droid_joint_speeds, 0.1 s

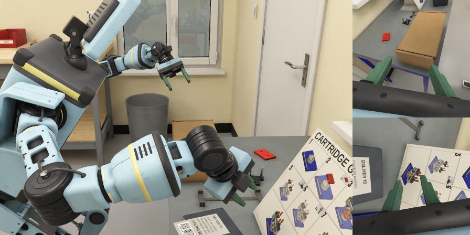R joints 107 69 -55 81 -81 71 -118, 628 -458 154, 51 38 -77, 62 45 64, 36. L joints 86 78 -33 115 -60 59 -56, 502 279 216, 37 -76 -53, -92 -22 -33, 74. Torso joints 282. Base. Camera 442 -1139 616, 3 93 -36, 100 -3 0

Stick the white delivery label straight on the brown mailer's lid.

[0.01, 0.00, 0.00, 0.03, -0.01, 0.00, 0.03, 0.67, -0.02, 0.02, 0.01, -0.01, 0.03, -0.01, -0.04, 0.33, 0.000, -0.001, 0.015, -0.05]
